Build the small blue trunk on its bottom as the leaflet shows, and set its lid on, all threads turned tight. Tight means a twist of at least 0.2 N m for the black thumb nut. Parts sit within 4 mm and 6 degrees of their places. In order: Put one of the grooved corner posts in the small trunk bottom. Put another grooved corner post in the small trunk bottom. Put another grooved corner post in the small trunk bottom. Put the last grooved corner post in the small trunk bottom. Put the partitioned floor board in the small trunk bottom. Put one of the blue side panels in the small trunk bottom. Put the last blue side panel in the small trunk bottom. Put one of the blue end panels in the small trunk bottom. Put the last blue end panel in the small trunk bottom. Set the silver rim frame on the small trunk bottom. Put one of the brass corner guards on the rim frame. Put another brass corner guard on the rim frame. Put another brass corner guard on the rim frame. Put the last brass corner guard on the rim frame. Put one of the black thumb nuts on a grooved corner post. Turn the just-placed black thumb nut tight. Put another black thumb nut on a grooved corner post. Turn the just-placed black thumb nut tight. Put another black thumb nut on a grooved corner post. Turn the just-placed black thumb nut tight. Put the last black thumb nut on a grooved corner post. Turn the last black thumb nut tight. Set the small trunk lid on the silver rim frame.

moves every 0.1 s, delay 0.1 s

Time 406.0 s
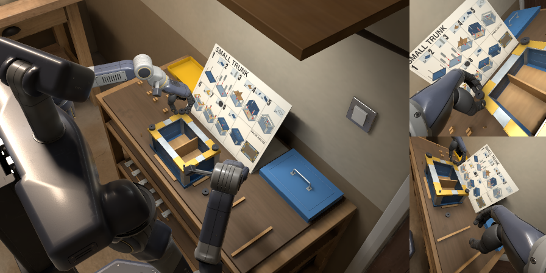C550 R520752413500600500525500597034t515522624i523571626m507572625r490540566l479539559e503756335 L481771510503600492403501476027t516474624i524432626m506433624r490457556l478458551e377728499

Lr500501503l500501503
Lr500502506l501502505
L500499499502500501500t500509500i500492499m500491500r500501504l500500503
L500499498504500501500t500511500i500489500m500488500r500500504l500500503
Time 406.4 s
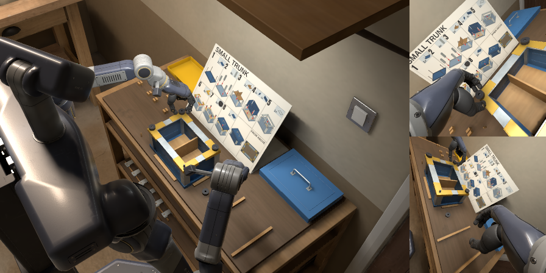C550 R520752413500600500525500597034t515522624i523571626m507572625r490540566l479539559e503756335 L481771510503600492403501476029t515476624i524430626m506432625r490458560l478460554e377728499

L500499497505500502500r500500502l500500502
L500498497505500502500r500500502
L500498497504500501500i500499500r500500502l501500501
Lr500500502l501500501
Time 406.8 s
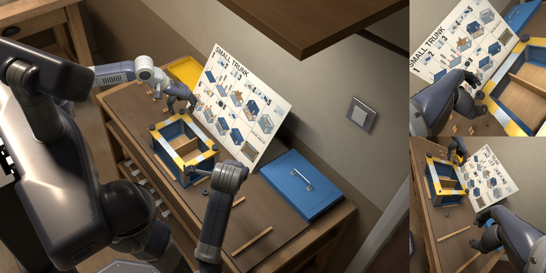C550 R520752413500600500525500597034t515522624i523571626m507572625r490540566l479539559e503756335 L481771510501600498403500476051t515486624i524420626m506420625r490459564l478460558e378726500

hold
Lr500501501
Ll500501501
L506499504
L516499512501499501500
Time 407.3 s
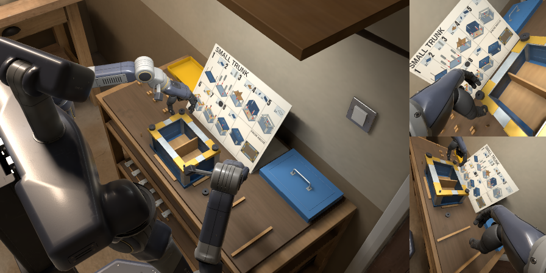C550 R520752413500600500525500597034t515522624i523571626m507572625r490540566l479539559e503756335 L482771510500600500403500476052t515487624i524420626m506420625r490460566l479461559e379726501

L518499514501498501500
L513499511500497500500
L511499505500497499500
L512499500t501494500e512496504
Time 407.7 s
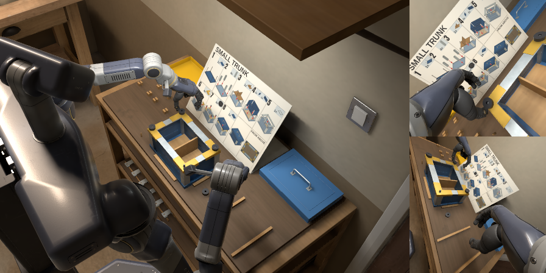C550 R520752413500600500525500597034t515522624i523571626m507572625r490540566l479539559e503756335 L488771516499600500404499473056t514491624i524420626m506420625r490460566l479461560e386725503

L512499496500498500500
L511499491500497500500t504493500
L507499487500497499500t506494500
L501499484500498499500t507497501
